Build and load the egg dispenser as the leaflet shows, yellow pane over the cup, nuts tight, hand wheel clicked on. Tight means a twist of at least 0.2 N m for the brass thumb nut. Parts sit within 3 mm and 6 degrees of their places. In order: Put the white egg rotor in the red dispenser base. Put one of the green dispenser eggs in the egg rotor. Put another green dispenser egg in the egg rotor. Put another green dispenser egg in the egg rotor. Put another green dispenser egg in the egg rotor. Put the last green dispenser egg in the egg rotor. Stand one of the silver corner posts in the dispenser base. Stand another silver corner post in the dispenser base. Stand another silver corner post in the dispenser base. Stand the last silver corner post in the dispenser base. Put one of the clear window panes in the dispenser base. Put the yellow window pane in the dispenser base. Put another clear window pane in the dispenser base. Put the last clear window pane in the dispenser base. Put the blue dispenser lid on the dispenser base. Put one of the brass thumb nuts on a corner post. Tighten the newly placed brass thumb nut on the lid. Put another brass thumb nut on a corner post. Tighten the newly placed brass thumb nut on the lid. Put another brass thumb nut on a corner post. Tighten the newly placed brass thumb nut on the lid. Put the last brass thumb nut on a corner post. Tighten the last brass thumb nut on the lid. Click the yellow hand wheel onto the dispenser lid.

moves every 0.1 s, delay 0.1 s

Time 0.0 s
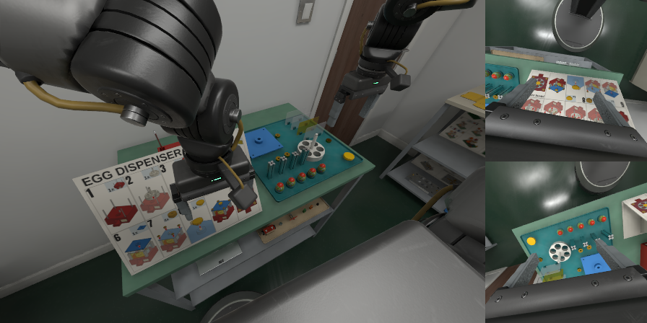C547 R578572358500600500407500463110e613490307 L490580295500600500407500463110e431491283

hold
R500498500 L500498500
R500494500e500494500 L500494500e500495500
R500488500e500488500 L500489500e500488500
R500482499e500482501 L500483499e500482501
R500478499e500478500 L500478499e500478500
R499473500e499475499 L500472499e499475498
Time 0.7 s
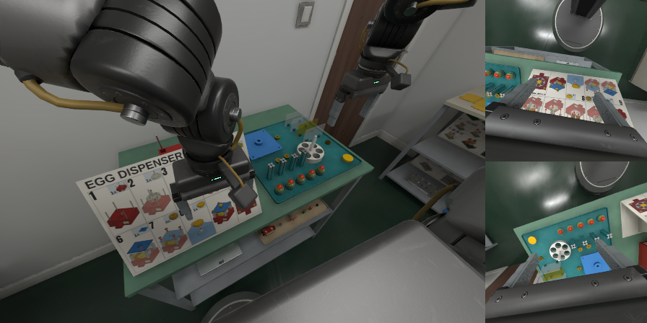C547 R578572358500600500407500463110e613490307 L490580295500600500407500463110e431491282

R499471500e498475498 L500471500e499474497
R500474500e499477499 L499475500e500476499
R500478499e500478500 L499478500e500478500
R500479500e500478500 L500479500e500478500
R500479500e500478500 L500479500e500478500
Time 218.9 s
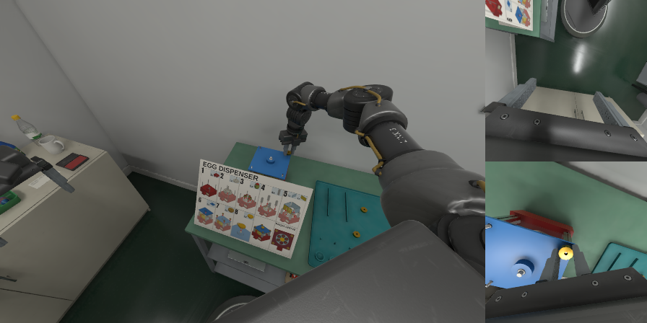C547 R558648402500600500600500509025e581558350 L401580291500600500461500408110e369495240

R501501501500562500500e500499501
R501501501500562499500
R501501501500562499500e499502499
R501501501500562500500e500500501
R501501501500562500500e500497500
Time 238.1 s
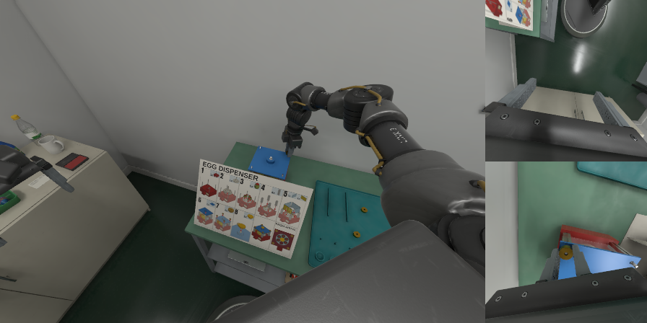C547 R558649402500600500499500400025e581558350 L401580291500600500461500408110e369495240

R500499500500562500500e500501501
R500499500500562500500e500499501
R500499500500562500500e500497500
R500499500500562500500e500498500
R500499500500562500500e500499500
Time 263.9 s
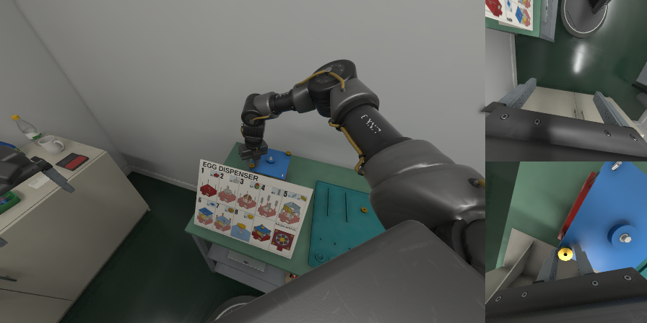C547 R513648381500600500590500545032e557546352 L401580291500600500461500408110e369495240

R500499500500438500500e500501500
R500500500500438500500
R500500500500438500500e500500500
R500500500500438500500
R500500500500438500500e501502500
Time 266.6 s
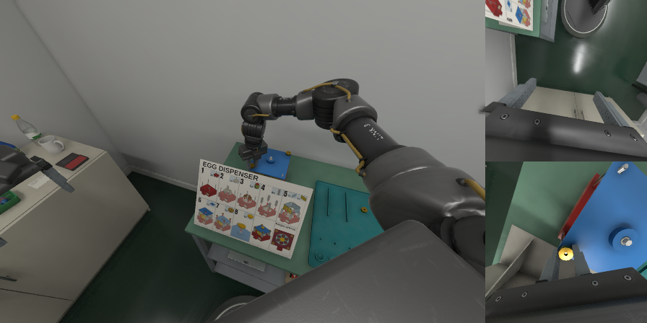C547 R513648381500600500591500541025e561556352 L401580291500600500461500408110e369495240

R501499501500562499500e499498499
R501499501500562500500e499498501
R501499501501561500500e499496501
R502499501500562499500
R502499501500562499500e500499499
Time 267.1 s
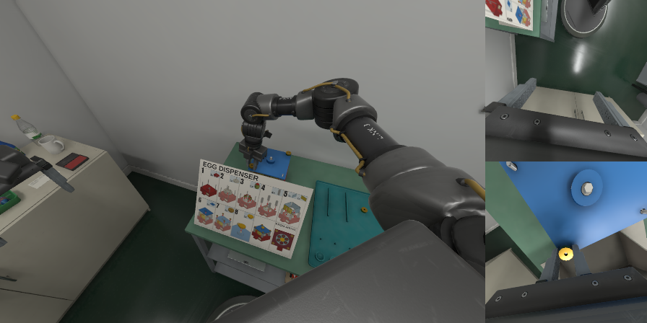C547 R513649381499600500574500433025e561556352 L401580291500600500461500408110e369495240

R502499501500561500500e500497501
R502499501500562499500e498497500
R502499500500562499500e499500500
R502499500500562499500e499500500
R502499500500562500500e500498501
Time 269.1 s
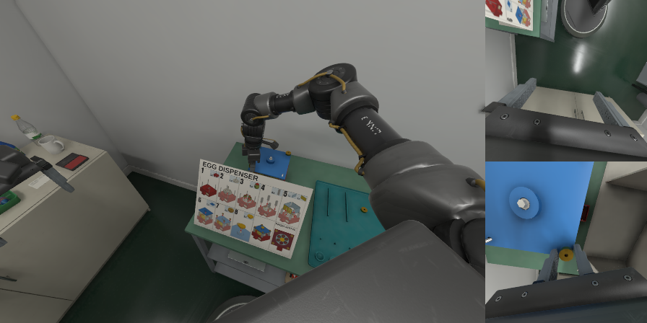C547 R513648381500600500515500401031e557548352 L401580291500600500461500408110e369495240

R500500500500439500500
R501500500500438500500e501502500
R501500500500437500500e501502500
R500500500500438500500e503502501
R500499500500438500500e501502500
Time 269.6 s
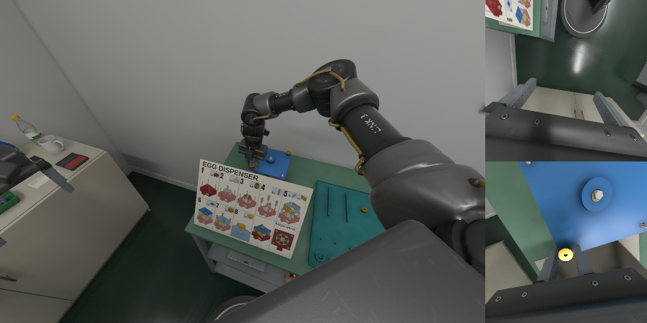C547 R513648381500600500593500464031e557546352 L401580291500600500461500408110e369495240

R500500500500439500500
R500500500500438500500e500499500
R500500500500439501500e502500500
R500500499500439500500e501501500
R500500500500439500500e500501500
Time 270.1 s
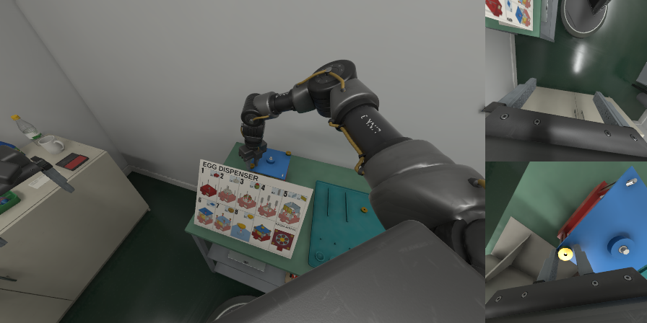C547 R513648381500600500578500563031e557547352 L401580291500600500461500408110e369495240

R500500500500438500500e500500500
R500500500500438500500e500499500
R500500499500438500500e500499500
R500499500500438500500e501502500
R500499500499438500500
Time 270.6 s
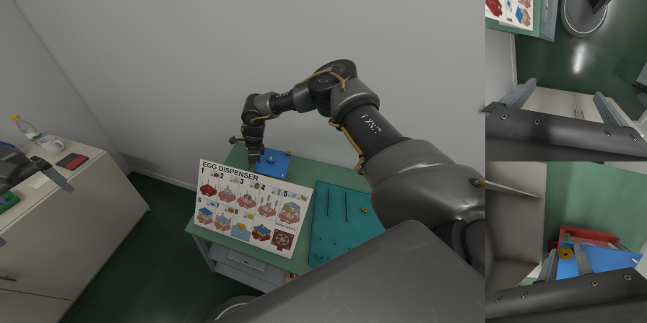C547 R513648381500600500486500599031e557546352 L401580291500600500461500408110e369495240

R500500500500441500487
R500500500500462500500
hold
hold
R500500499500500500500
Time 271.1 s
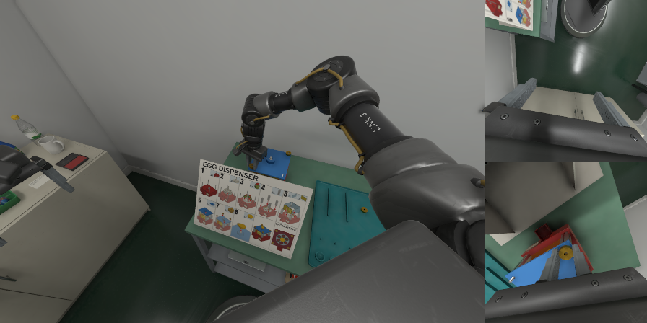C547 R513648381500600500421500562025e556544352 L401580291500600500461500408110e369495240

R500500499500500500492
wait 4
R500500499500523500500
R500500499500546500500
R500500499500560500500
R500500499500563500500
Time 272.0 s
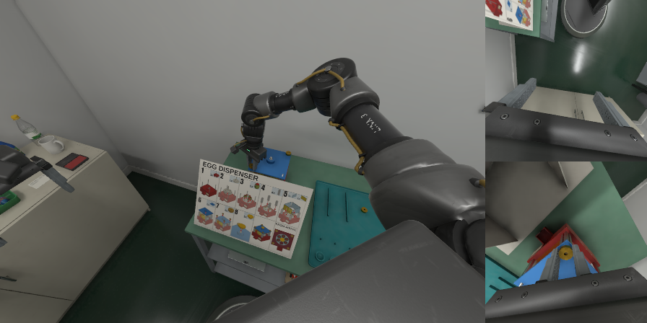C547 R513648381500600500441500581025e557546352 L401580291500600500461500408110e369495240

R500499500500563500500
R500499500500563500500
R500499500500561500500
R500499500500562500500
R500499501500562500500e503508499
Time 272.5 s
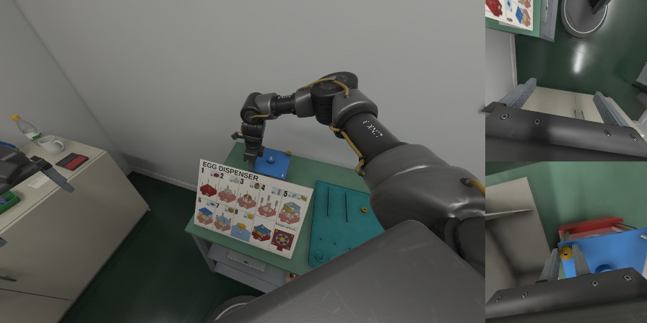C547 R513648381500600500541500591025e560553352 L401580291500600500461500408110e369495240

R500499501501562500500e501503500
R500499501501562500500e501500500
R500499501501562500500e501501500
R501499501500562500500e501500500
R501499501500561500500e501500500
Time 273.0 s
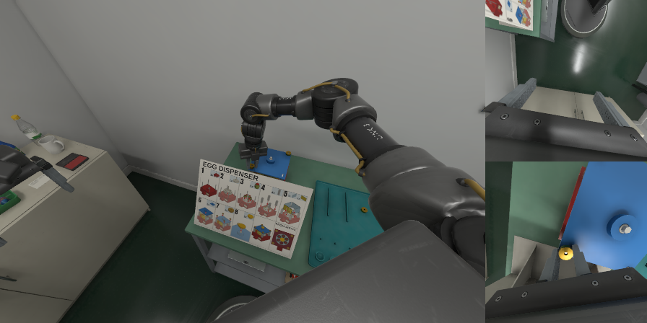C547 R513648381500600500600500510025e561556352 L401580291500600500461500408110e369495240

R501499501500562500500e500496500
R501499501501562499500
R502499501500561499500e498499501
R502499501500561500500e500498501
R502499501500562500500e500499501
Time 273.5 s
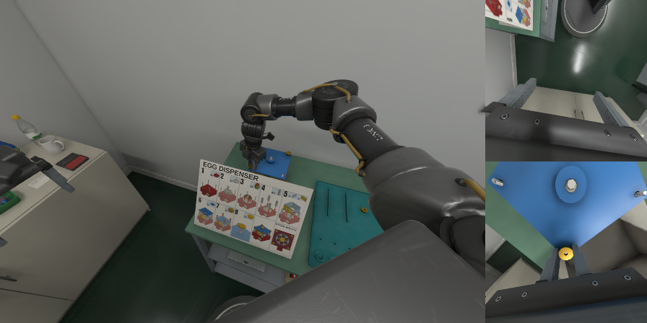C547 R513649381500600500566500425025e561556352 L401580291500600500461500408110e369495240

R500499500500562500500e499500501
R500499500500562499504e497499500
R500499500500562499500e497498500
R500499500500561500500e499500501
R500499501500562500500e500500500
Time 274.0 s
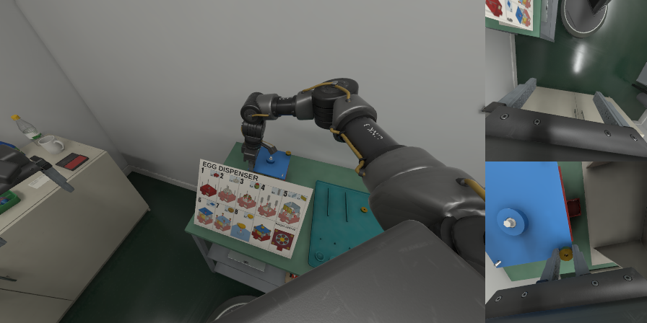C547 R513649381500600500459500409024e561556352 L401580291500600500461500408110e369495240

R500499501500562500500e500502500
R500499501500557500510
R501499501500538500508
R501501500500512500500
R500500500500480500500
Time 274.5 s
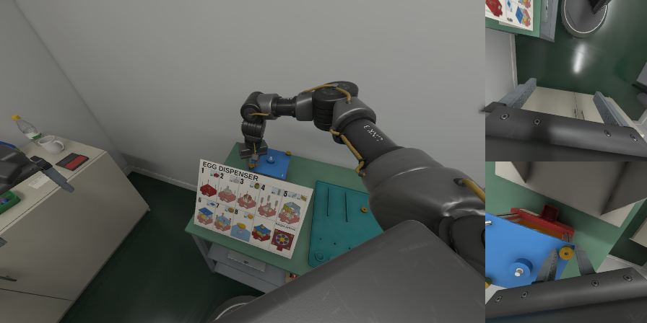C547 R513648381500600500402500479034e561558352 L401580291500600500461500408110e369495240

R499500499500455500500e497490500
R499499499500441500500
R500499500500438500500
R500500500500438500500e495486501
R501500500500439500500
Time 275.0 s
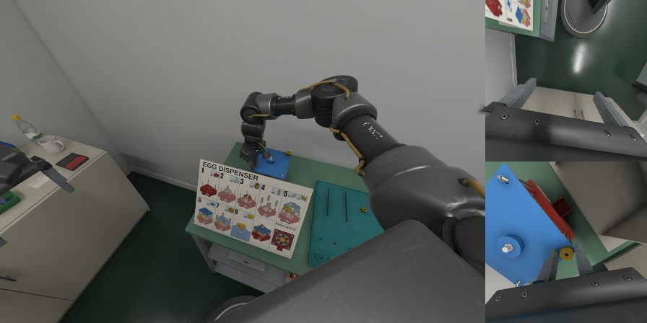C547 R513648381500600500437500422032e560554352 L401580291500600500461500408110e369495240

R500500500500438500500
R500500499500439500500
R500499499500438500500
R501499500500438500500
R500500501500438500500e498495500
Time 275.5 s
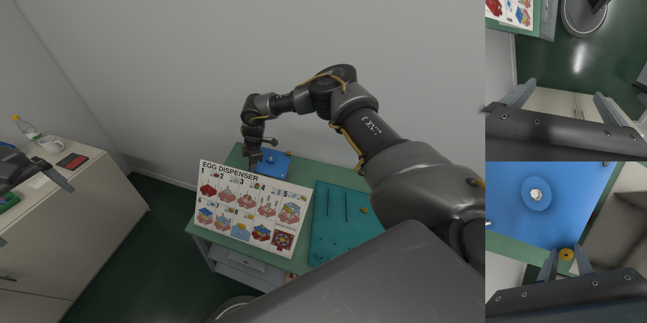C547 R513649381500600500535500407032e558548352 L401580291500600500461500408110e369495240

R500500500500439500500
R500500499500438500500e501501500
R500499500500438500500e501502500
R500500500500438500500e501503500
R500500500500438500500e500500500
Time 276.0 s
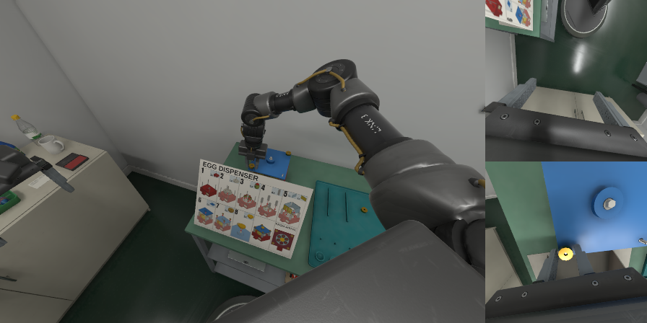C547 R513648381500600500596500474032e557546352 L401580291500600500461500408110e369495240

R500500500500438500500e500499500
R500499500500439500500e500499500
R500500500500438500500e500501500
R500500499500438500500e501502500
R501500500500439500500e501500500
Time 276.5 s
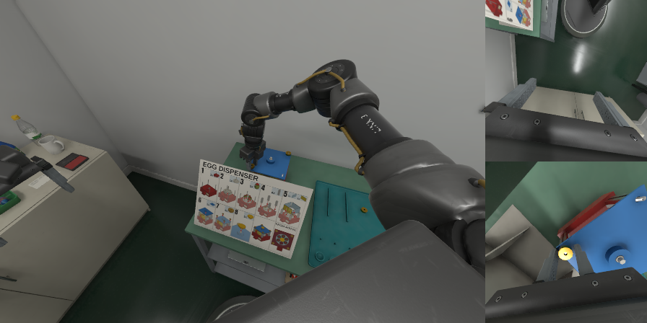C547 R513648381500600500563500577032e557546352 L401580291500600500461500408110e369495240

R501500500500439500500e501499500
R500500500500438500500e500499500
R500500499500437500500e501502500
R500499500500438500500
R500500500499442500486
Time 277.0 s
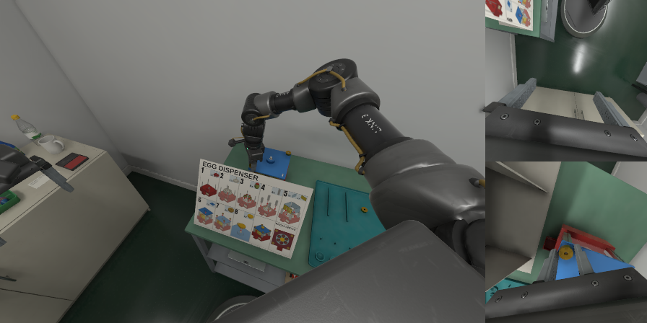C547 R513648381500600500465500594032e557546352 L401580291500600500461500408110e369495240

R500500500500461500500
hold
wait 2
R500500499500501500492
hold
hold
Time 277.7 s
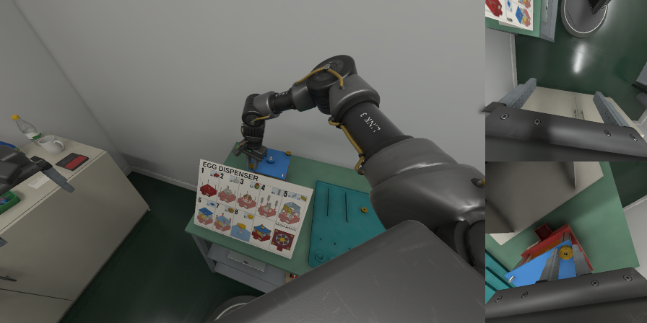C547 R513648381500600500421500562025e556544352 L401580291500600500461500408110e369495240

R500500499499523500500
R500500499499546500500
R500500499500561500500
R500500499500562500500
R500500500500563500500
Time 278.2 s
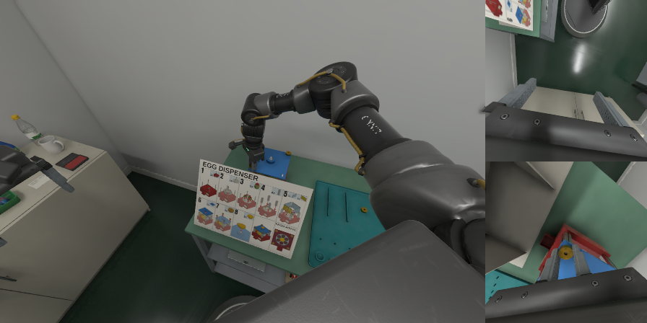C547 R513648381500600500469500595025e558547352 L401580291500600500461500408110e369495240

R500500500500563500500
R500500500500562500500
R500500500500562500500
R500500501500561500500
R500500501500561500500e501505500
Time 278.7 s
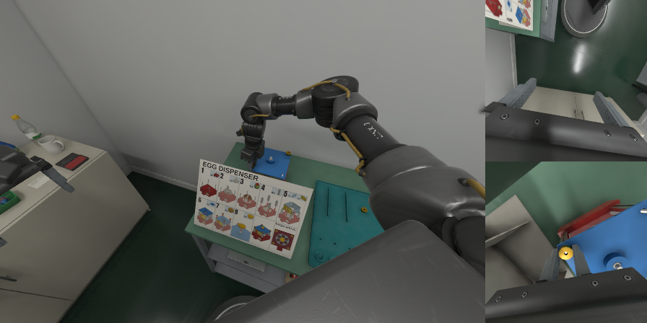C547 R513648381500600500568500574025e561554352 L401580291500600500461500408110e369495240

R500499501500562500500e500499500
R500499501501562500500e500495500
R501499501500562500500
R501499501500561500500e500501501
R501499501500562500500e499498501
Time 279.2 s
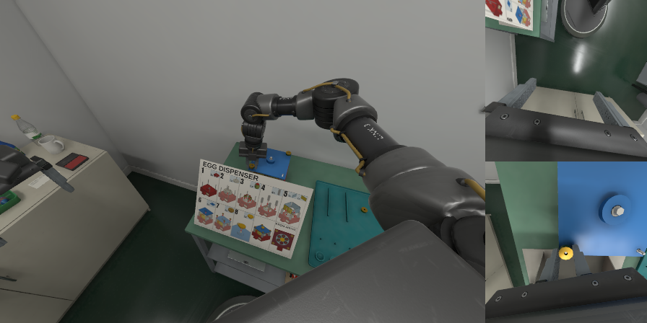C547 R513648381500600500599500489025e561556352 L401580291500600500461500408110e369495240

R501499501501562499500e497497501
R502499501500562499500e498499501
R502499501500562499500e499500500
R502499501500562500500e499497501
R502499501500562499500
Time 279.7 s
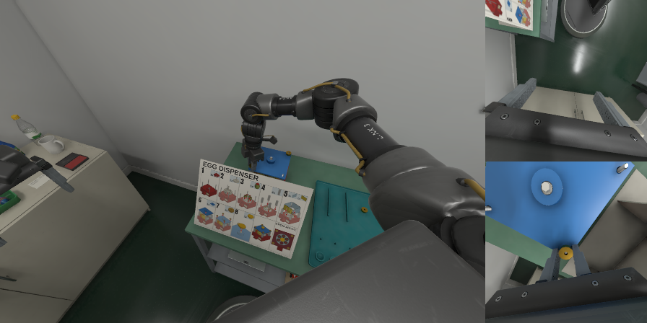C547 R513648381500600500531500405025e561556352 L401580291500600500461500408110e369495240

R502499500500562499500e498497500
R502499500500563499500
R502499500500562500500e500497501
R502499500500561500500e502498499
R502499499500561500500e500499501
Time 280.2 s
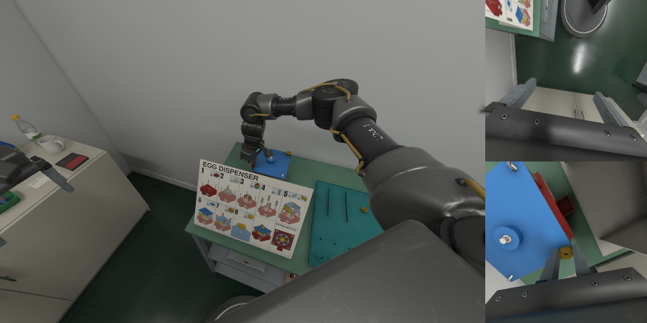C547 R513648381500600500433500426025e561556352 L401580291500600500461500408110e369495240

R502499499500559500510
R502499499500539500506
R501499499500513500500
R500499499500479500500e497493501
R499500500500455500500
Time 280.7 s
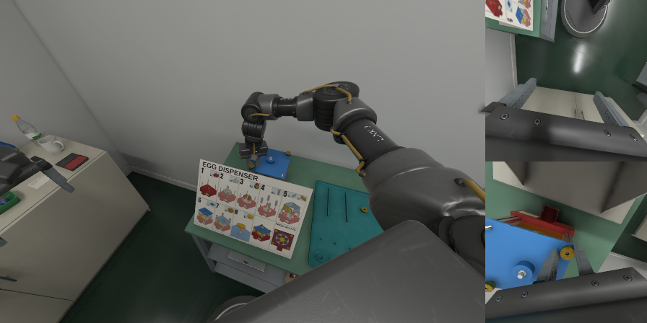C547 R513648381500600500402500478031e561557352 L401580291500600500461500408110e369495240

R499500500500441500500
R500501500500438500500
R500499500500438500500e495486500
R501499500500438500500
R500499499500439500500
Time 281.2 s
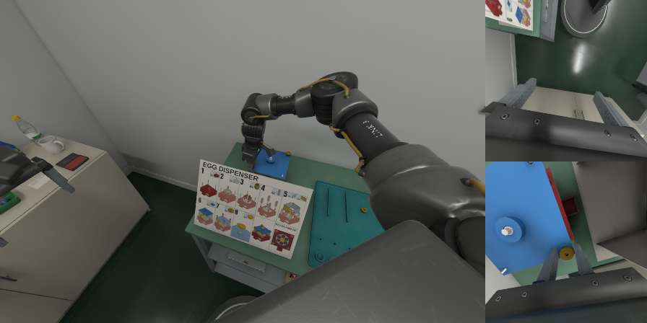C547 R513649381500600500464500407031e560552352 L401580291500600500461500408110e369495240

R500500499500438500500e492485499
R500500500500439500500e496490500
R500500501500439500500
R500500500500438500500e499498500
R500500500500437500500e499501500
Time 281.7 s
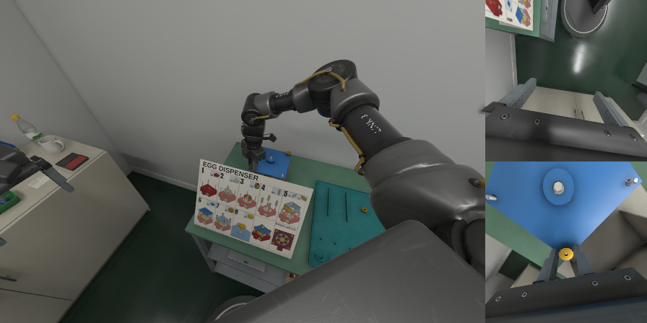C547 R513648381500600500562500422031e557546352 L401580291500600500461500408110e369495240

R501499500500438500500e501502500
R501499500500438500500e501501500
R500500499500438500500e503501501
R499500500500438501500
R500500500500438500500e500501500
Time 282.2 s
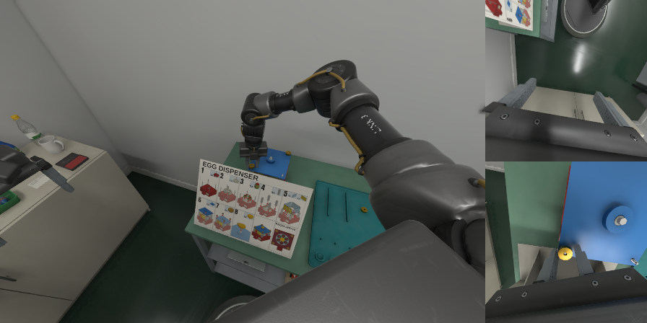C547 R513648381500600500599500515031e557547352 L401580291500600500461500408110e369495240

R500500500500438500500
R500500500500438500500e502500501
R500500500500438500500e503501501
R501500500500439500500
R500500500500438500500e500500500
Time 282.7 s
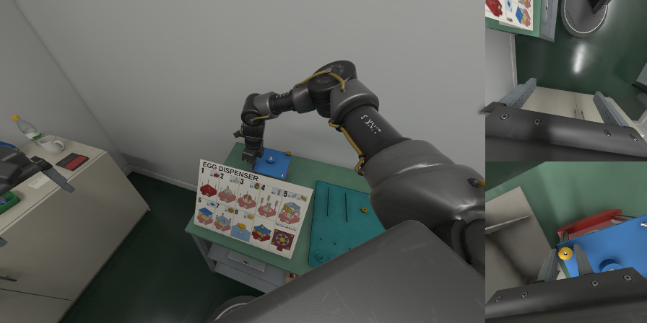C547 R513648381500600500546500589031e557547352 L401580291500600500461500408110e369495240

R500499500500438500500e500499500
R500500499500438500500e500499500
R500500500500438500500
R500500500499442500486
R500499500500462500500
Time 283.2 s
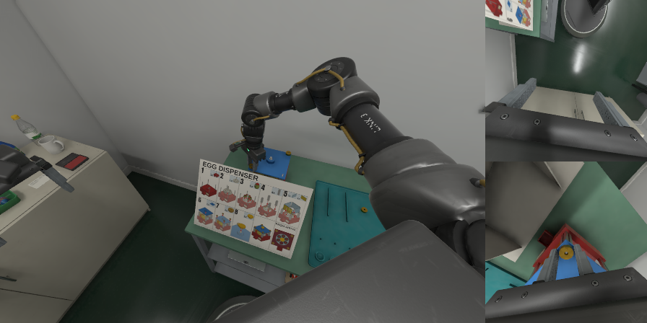C547 R513648381500600500438500578031e557545352 L401580291500600500461500408110e369495240

hold
hold
hold
hold
hold
R501500500500523500500
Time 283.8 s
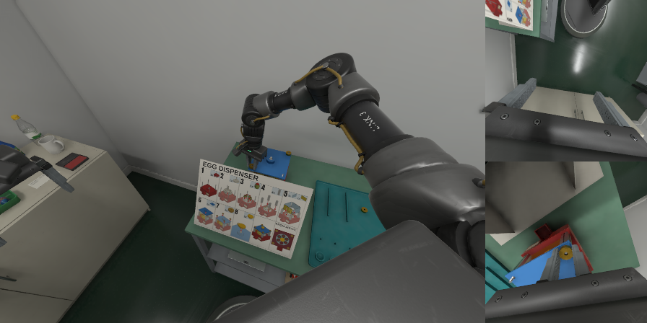C547 R513648381500600500421500562024e555543352 L401580291500600500461500408110e369495240

R501500500500546500500
R501500500500561500500
R501500500500562500500
R501500500500562500500
R501500500500562500500
